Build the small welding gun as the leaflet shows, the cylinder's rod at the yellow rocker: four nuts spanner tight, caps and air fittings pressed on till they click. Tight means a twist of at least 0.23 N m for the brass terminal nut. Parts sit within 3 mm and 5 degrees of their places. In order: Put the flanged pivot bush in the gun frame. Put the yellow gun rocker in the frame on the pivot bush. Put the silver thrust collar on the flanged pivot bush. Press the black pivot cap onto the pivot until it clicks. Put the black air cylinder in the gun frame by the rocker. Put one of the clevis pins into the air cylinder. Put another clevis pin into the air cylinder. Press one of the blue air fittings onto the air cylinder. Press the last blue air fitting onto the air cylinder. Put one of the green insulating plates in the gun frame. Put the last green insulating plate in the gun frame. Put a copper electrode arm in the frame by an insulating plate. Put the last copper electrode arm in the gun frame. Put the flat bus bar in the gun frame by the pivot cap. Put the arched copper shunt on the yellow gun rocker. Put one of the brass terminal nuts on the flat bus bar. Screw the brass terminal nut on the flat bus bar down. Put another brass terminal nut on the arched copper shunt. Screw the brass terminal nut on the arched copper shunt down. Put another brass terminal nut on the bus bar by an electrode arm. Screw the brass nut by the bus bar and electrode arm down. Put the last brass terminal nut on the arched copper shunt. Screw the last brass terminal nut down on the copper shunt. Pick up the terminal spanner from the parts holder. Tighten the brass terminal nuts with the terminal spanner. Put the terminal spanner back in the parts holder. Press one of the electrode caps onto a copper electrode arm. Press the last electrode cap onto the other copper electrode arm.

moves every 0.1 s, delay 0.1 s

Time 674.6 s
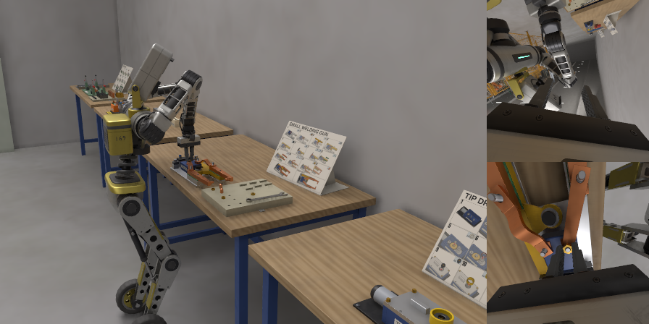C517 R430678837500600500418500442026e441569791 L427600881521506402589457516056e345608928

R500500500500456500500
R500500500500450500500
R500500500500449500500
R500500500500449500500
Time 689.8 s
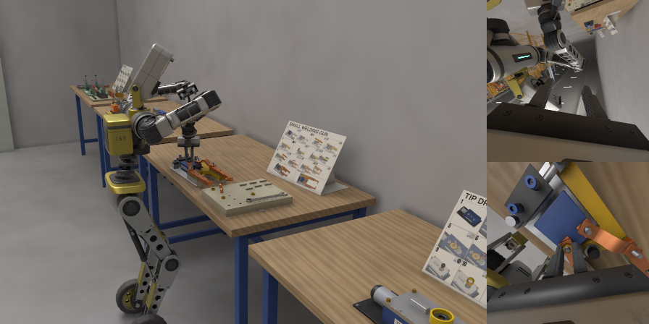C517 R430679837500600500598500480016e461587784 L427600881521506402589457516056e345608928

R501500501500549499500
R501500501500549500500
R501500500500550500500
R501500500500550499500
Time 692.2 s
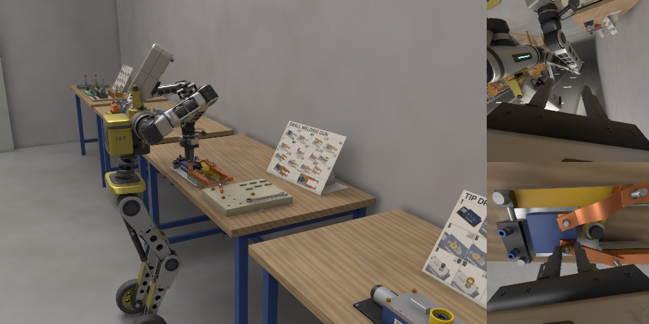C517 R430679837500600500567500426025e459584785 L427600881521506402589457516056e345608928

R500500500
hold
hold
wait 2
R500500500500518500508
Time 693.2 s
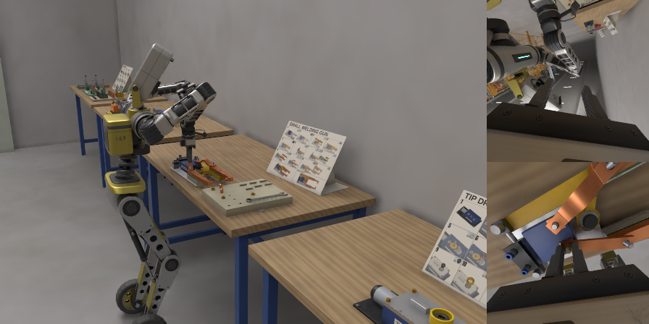C517 R430679837500600500518500402018e455581786 L427600881521506402589457516056e345608928

R500500500500509500508
hold
hold
R500500500500500500510
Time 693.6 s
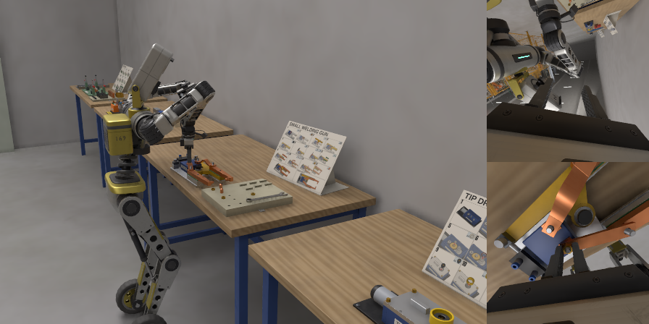C517 R430679837500600500510500401018e455580786 L427600881521506402589457516056e345608928

R500500500500500500508
hold
hold
R501492498500499500500
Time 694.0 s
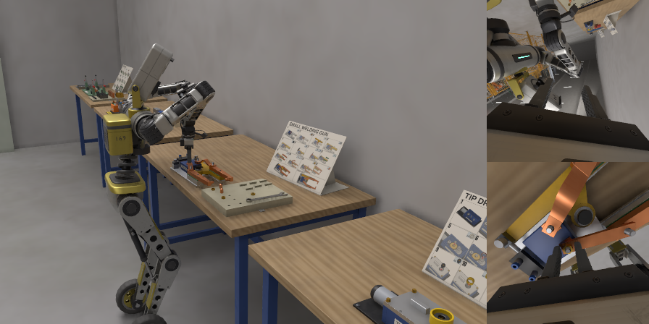C517 R430679837500600500510500401026e455580786 L427600881521506402589457516056e345608928

R502478496500498500500
R507475487500493500500
R513486474500487500500
R518495467500483500500
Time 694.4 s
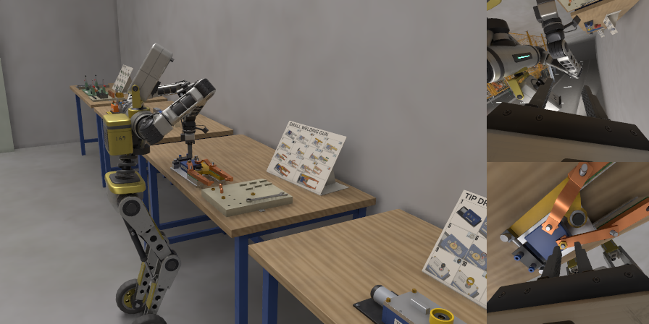C517 R433671831500600500521500402026e457576776 L427600881521506402589457516056e345608928

R519499465500481500500
R518500465500481500505
R518501465500482500500e507502460
R519501464499482500500e505503460
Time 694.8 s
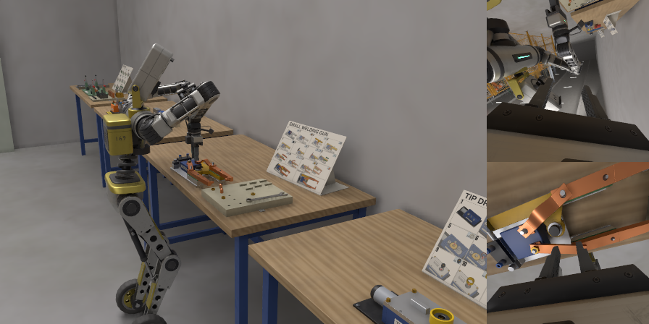C517 R441671816500600501548501412031e462577758 L427600881521506402589457516056e345608928

R519501464499482500500
R519503465500482500500
R519504465500481500500
R518504465499481499500e500521453
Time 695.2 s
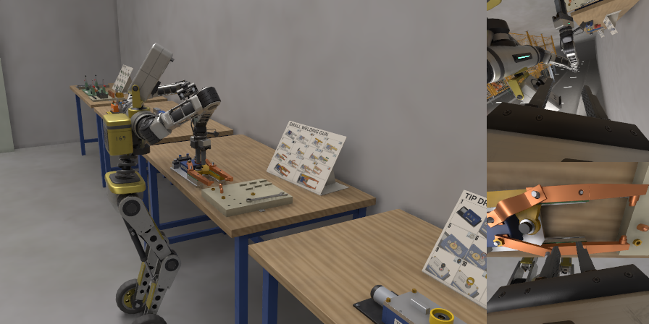C517 R450672800499600501571501429031e464581738 L427600881521506402589457516056e345608928

R518504465499482499500e499530450
R518504465500482500500e494534449
R518504464500481500500e488536451
R516504464499481500500e483534453
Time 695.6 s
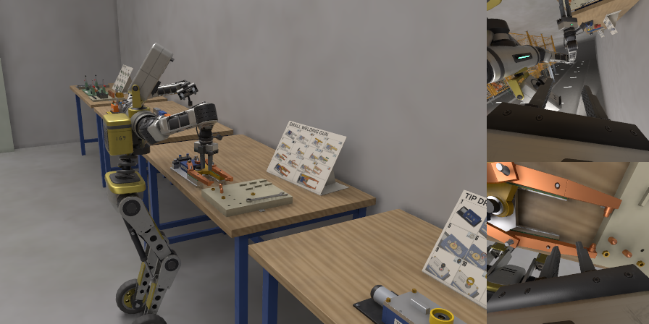C517 R458674784500600501588501452031e461596715 L427600881521506402589457516056e345607928

R514504463499482500500e478530458
R512504463500482500500e473529460
R511504462500481499500
R509509467499484499500
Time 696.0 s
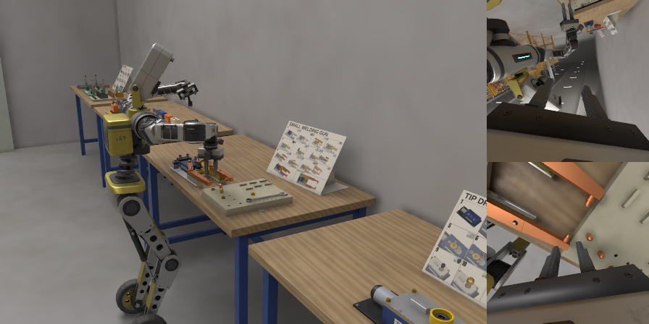C517 R464676765500600501598500481031e449609697 L427600881521506402589457516056e345607928

R507517476499488500500
R504518486499493500500
R502509494500497500500
hold
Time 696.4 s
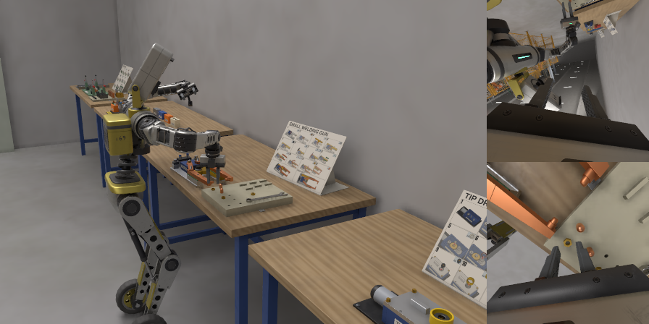C517 R466682760500600500600500491031e444614693 L427600881521506402589457516056e345607928

hold
hold
hold
R499507501500501499500
R499515500
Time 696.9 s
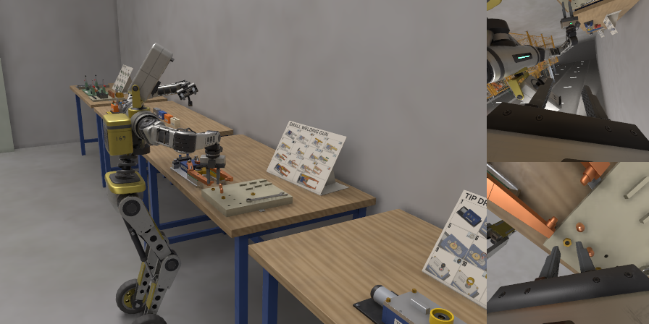C517 R466683760500600500599500490031e444614693 L427600881521506402589457516056e345607928

R500517500500501500500
R500516500
R500510500
hold
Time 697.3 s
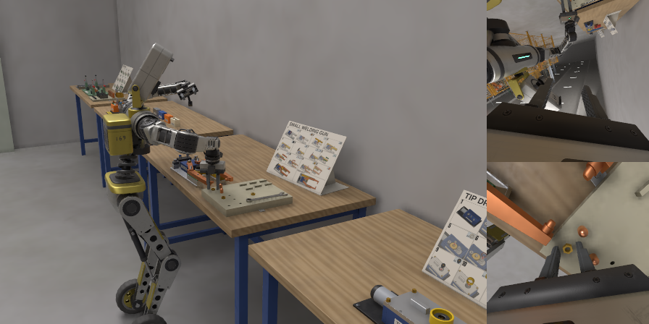C517 R466689760500600500599500489031e445615694 L427600881521506402589457516056e345607928

hold
R500500500500500500469
hold
hold
hold
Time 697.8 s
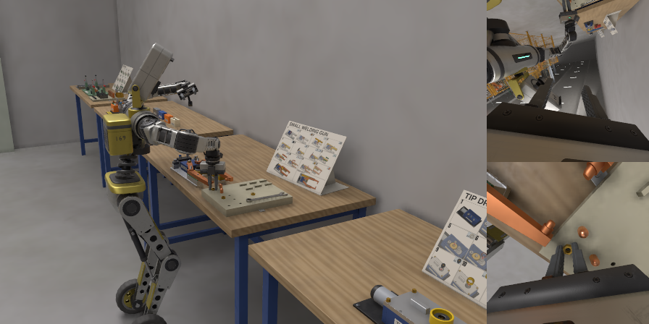C517 R466689760500600500599500489016e445615694 L427600881521506402589457516056e345607928

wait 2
R500483500
R499468502500498500500
R496470512500488500500
R495480523500478500500
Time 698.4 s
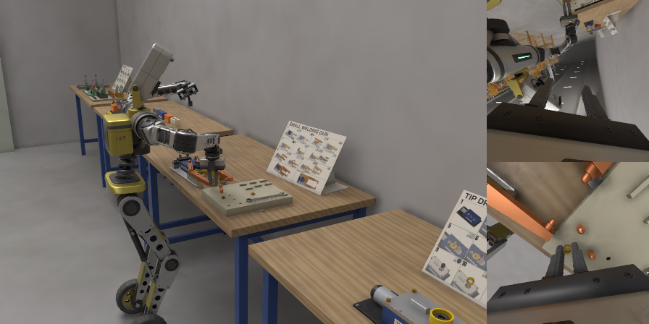C517 R465681761501600500600499493016e445613694 L427600881521506402589457516056e345607928

R494489530500472500500
R492494532500469501500
R491496533500468501500
R491496533500468500500
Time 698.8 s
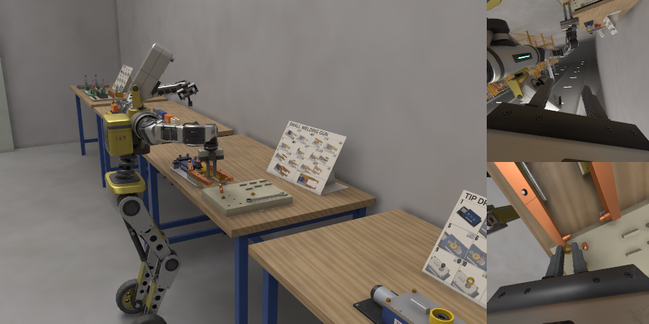C517 R462676774500600500593500536016e457607706 L427600881521506402589457516056e345607928

R490496533500468500500
R490496533501468500500
R490497533501468500500e517489535
R489497532500469500500
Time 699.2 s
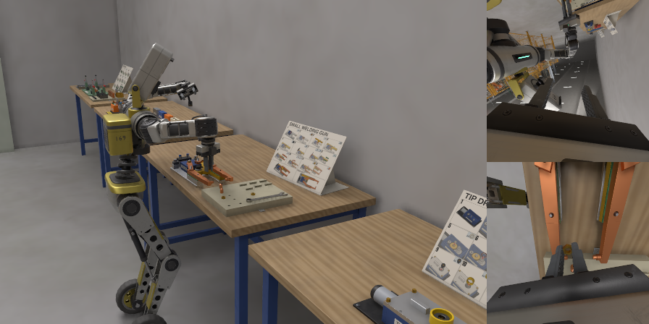C517 R458674789500600500564500577016e466602721 L427600881521506402589457516056e345608928

R490496533500469500500
R490496533500468501500
R490496532500468501500
R490496532501468500500
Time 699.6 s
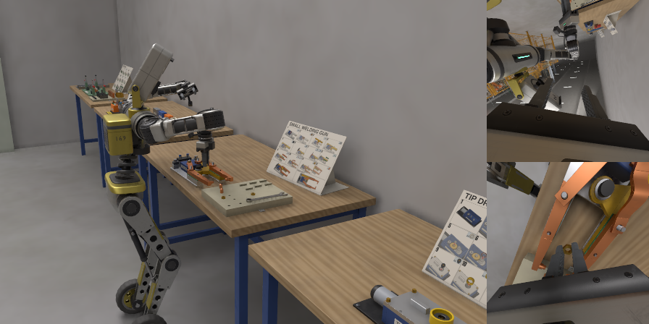C517 R453673804500600499520501598016e471600738 L427600881521506402589457516056e345608928

R489496533501468500500e505497536
R489496533501468500500e503498536
R490497533500468500500e501499536
R490498532500468500500
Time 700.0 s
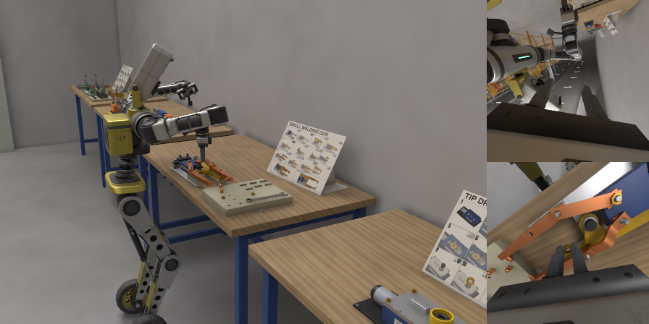C517 R448671818500600500471500596016e472600754 L427600881521506402589457516056e345608928

R490499532500468500500
R490500533501468500500
R490500533501468500500
R490501532500469500500
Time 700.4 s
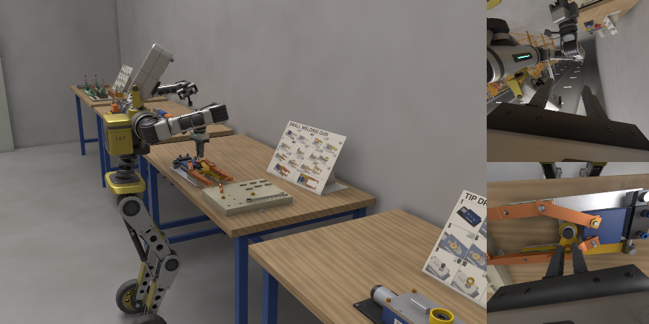C517 R443671833499600500429500571016e471602770 L427600881521506402589457516056e345608928

R491506526500474500500
R494510518501481500500
R497507510501490500500
R499503503500497500500
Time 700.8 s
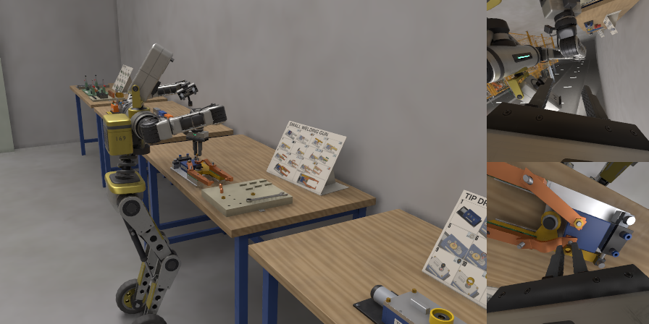C517 R440673843499600500409499542016e469605778 L427600881521506402589457516056e345608928

hold
hold
hold
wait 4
R500505500
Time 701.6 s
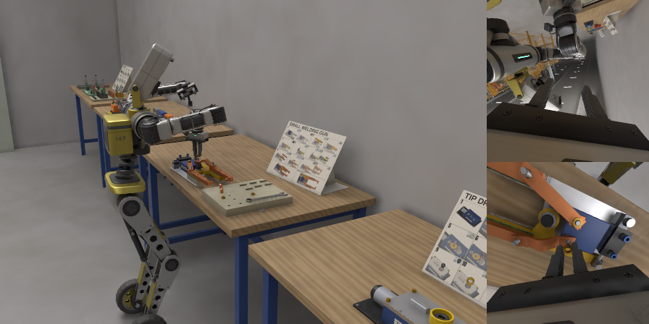C517 R440674843499600500409500541016e469605779 L427600881521506402589457516056e345608928

R500511500
R499513500
R499511500e500501501
hold
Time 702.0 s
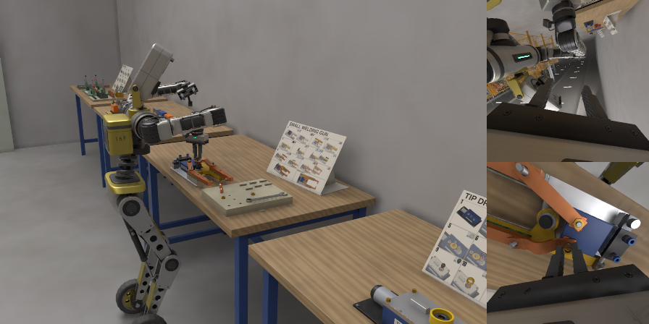C517 R440678843499600500409500541016e469607779 L427600881521506402589457516056e345608928

R500501500
hold
hold
R500501500500521499500
R500501500500544499500
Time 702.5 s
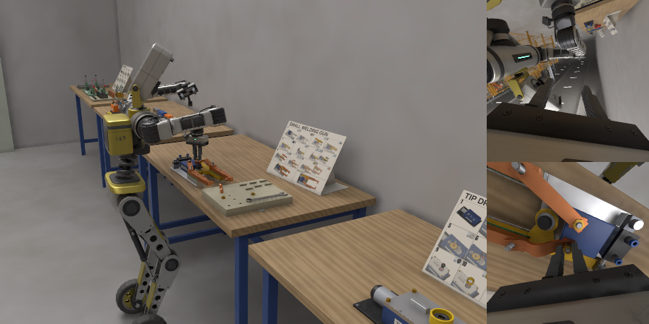C517 R440679843500600500411500545016e469607780 L427600881521506402589457516056e345608928

R500501500500551500500
R500501500500552500500
R500501500500552500500
R500501500500552500500e499494500
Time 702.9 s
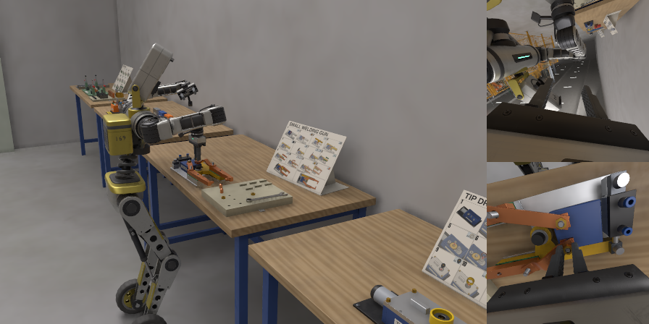C517 R440679843500600500467500595016e469606780 L427600881521506402589457516056e345608928

R500501500500552500500
R500501499500552500500
R500501499500552500500
R500501499500552500500e498492501
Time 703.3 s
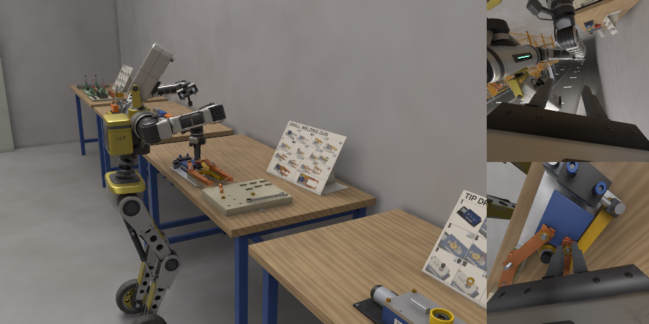C517 R440679843500600500545500589016e468603780 L427600881521506402589457516056e345608928

R500501499500552500500
R500501499500552500500
R500501499500552500500
R500501499500551500500
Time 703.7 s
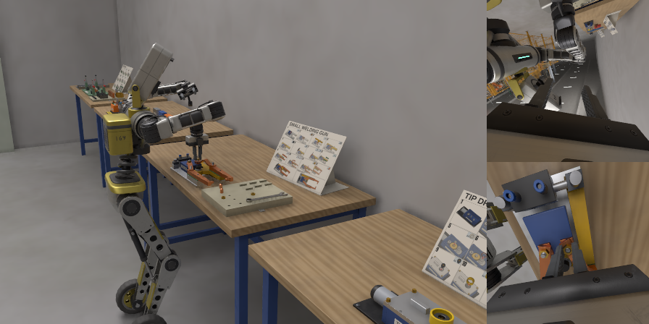C517 R440679844500600500595500530016e467600781 L427600881521506402589457516056e345607928

R500501499500551500500e496491503
R500501499500552500500
R500501499500552500500
R499501499500552500500
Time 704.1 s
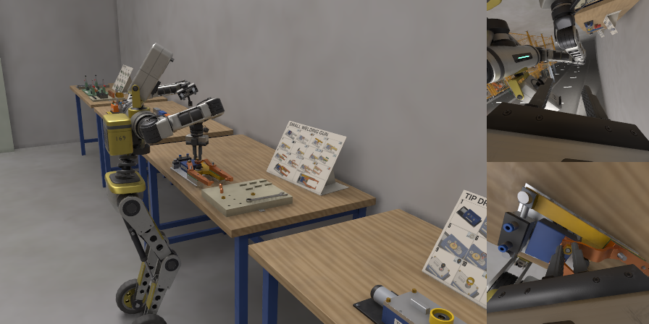C517 R440679844500600500589500454016e466597782 L427600881521506402589457516056e345608928

R499501499500552500500
R499500499500551500500e495489503
R499500499500551500500
R499500499500552500500
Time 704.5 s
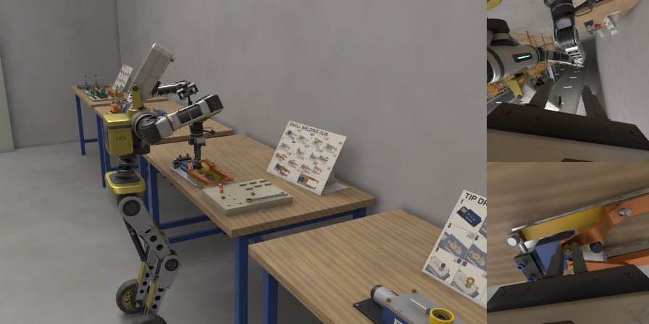C517 R440679843500600500529500404016e464592783 L427600881521506402589457516056e345607928

R499500499500552500500
R499500499500552500500
R499500499500551500500e491487505
R499500499500548500500
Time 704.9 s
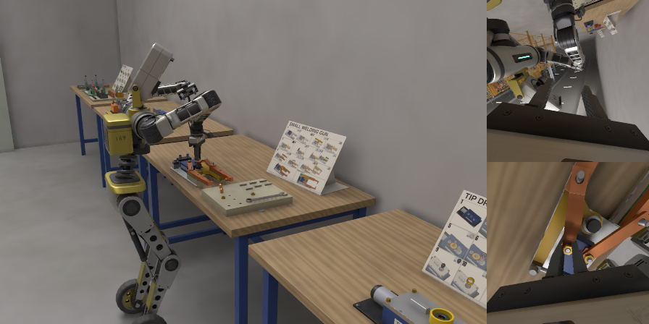C517 R440679843500600500452500412016e461588784 L427600881521506402589457516056e345607928

R499500500500530500500
hold
hold
R499500500500500500500
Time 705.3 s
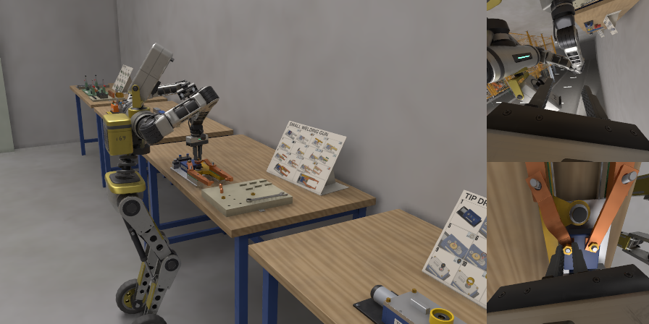C517 R440679843500600500424500435016e459586785 L427600881521506402589457516056e345607928

hold
R499500500500499500510
R499499500500495500509
R500498500500488500500
R501498501500472500500
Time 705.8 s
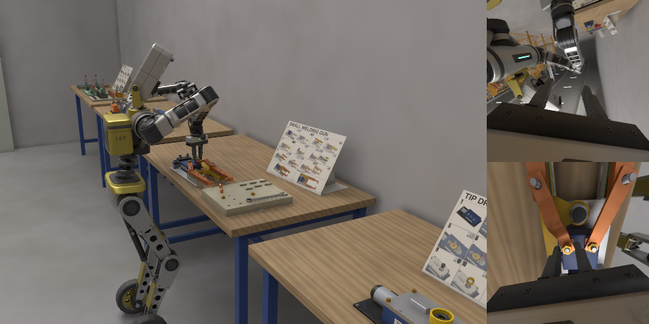C517 R440678843500600500428500431025e460586785 L427600881521506402589457516056e345607928

R501499501500456500500
R501500500500449500500
R500500500500448500500
R500500500500449500500
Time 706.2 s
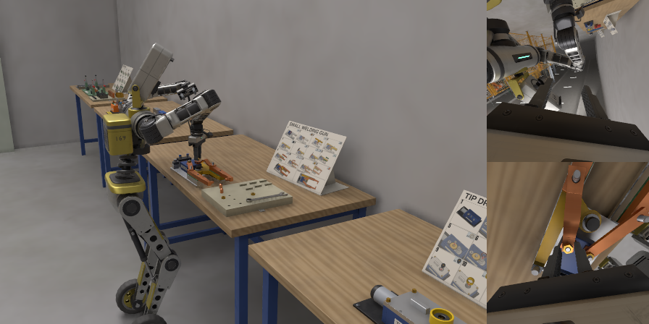C517 R440678843500600500485500401025e463591783 L427600881521506402589457516056e345607928

R500500500500449500500
R500500500500448500500
R500500500500448500500
R500500500500449500500
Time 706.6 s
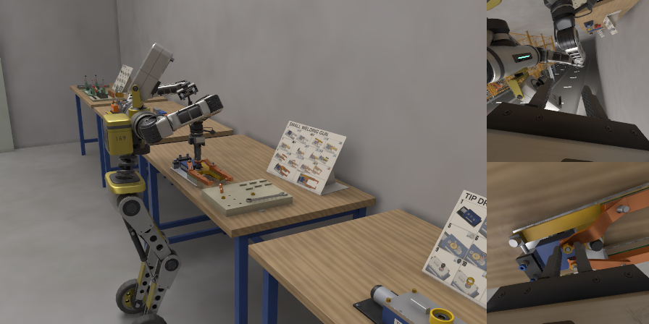C517 R440678843500600500560500420025e465596782 L427600881521506402589457516056e345607928

R500501500500449500500e502506499
R499501500500448500500
R500500500500448500500
R500500500500449500500
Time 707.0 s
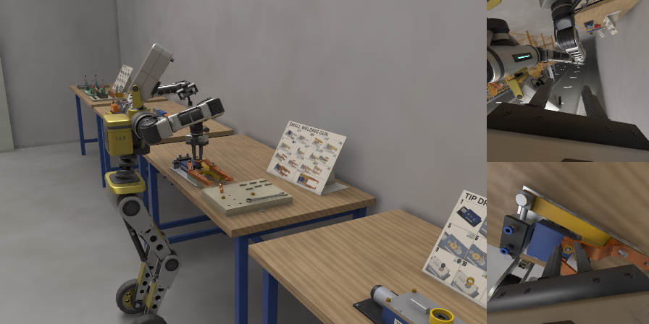C517 R440678843500600500599500487025e467599781 L427600881521506402589457516056e345608928

R500500500500449500500
R500500500500448500500
R500500500500448500500
R501500500500448500500e501503500
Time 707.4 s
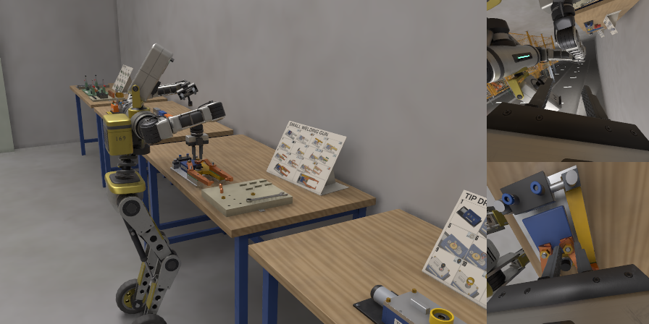C517 R440678843500600500579500561025e468603780 L427600881521506402589457516056e345608928

R500500500500448500500
R499500500500449500500
R500500500500449500500
R500500500500448500500
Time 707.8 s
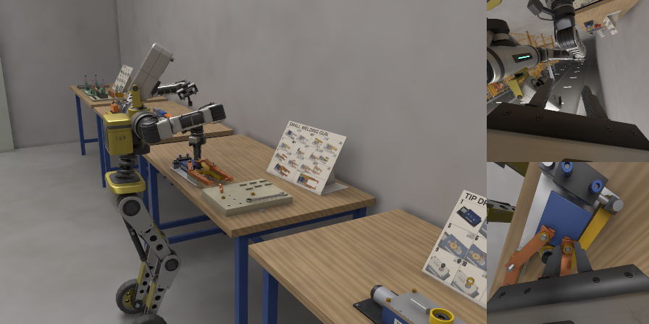C517 R440678843500600500512500599025e469605780 L427600881521506402589457516056e345607928

R500500500500448500500
R500500500500449500500
R500500500500449500500
R500500500500448500500e500501500
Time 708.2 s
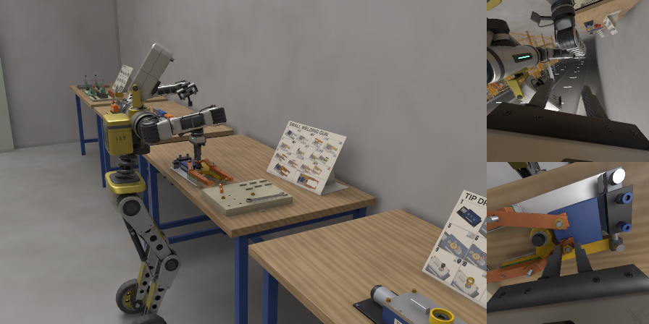C517 R440678843500600500438500579025e469607779 L427600881521506402589457516056e345607928

R500500500500452500475
R500500500500472500500
R500500500500497500500
R500500500500524500500
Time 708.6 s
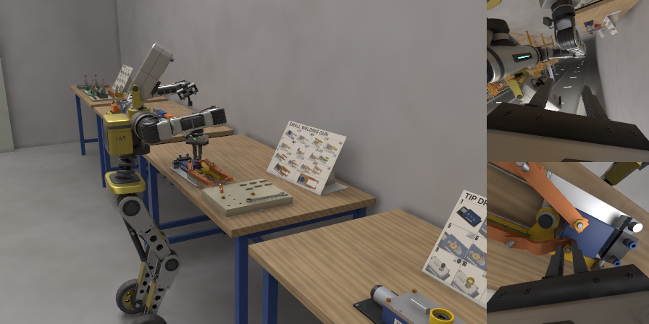C517 R440678843500600500407500536016e469608779 L427600881521506402589457516056e345608928

R500500500500544500500
R500500500500552500500
R500500500500553500500
R500500500500553500500e498493502
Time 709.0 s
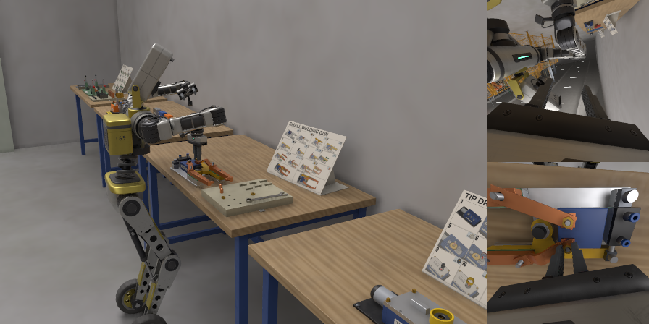C517 R440678843500600500447500585016e469607779 L427600881521506402589457516056e345608928

R500500500500553500500
R500500500500553500500
R500500500500553500500
R500500500500553500500
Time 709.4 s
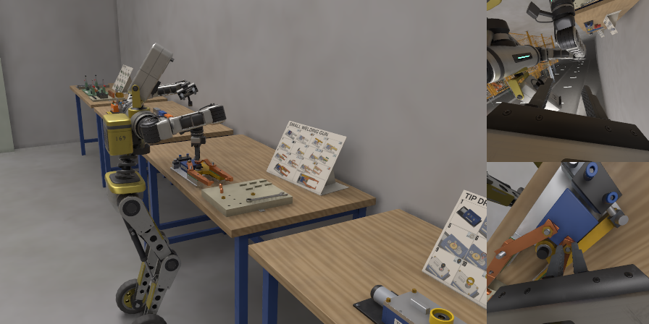C517 R440678843500600500535500594016e468604780 L427600881521506402589457516056e345607928

R500500500500554500500e497492503
R500500500500554500500
R500500500500553500500
R500500500500553500500
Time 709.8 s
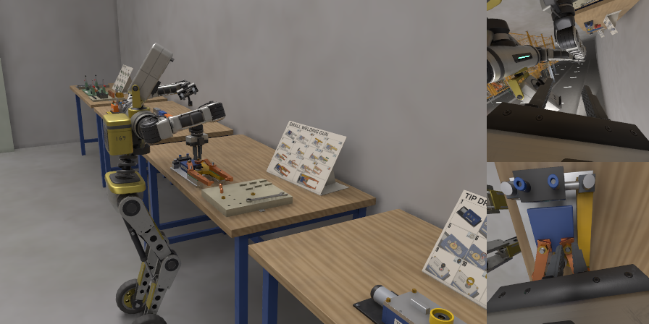C517 R440678843500600500588500547016e467601781 L427600881521506402589457516056e345607928

R500500500500553500500e497491502
R500500500500553500500
R500500500500553500500
R500500500500553500500
